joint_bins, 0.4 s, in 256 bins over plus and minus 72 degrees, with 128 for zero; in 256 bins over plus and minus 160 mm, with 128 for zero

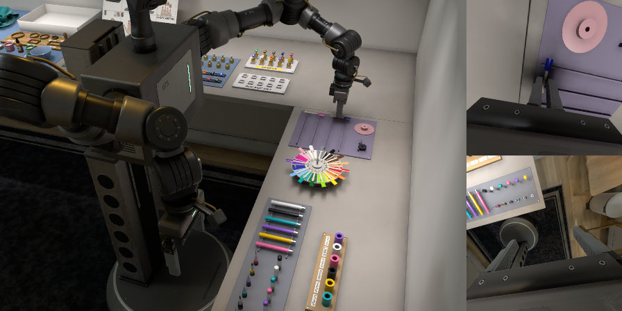R joints -8 136 5 124 -56 33 140, 369 -461 284, 0 0 -100, 0 -100 0, 110. L joints 100 52 -125 79 -64 11 -61, 537 503 30, 0 0 -100, 3 -100 0, 10. Torso joints 676. Base. Camera 691 -995 1023, -29 72 -63, 94 34 -3

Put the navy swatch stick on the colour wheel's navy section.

128 128 128 128 128 128 128 255 126 128 128 128 129 127 129 23 128 128 128 128
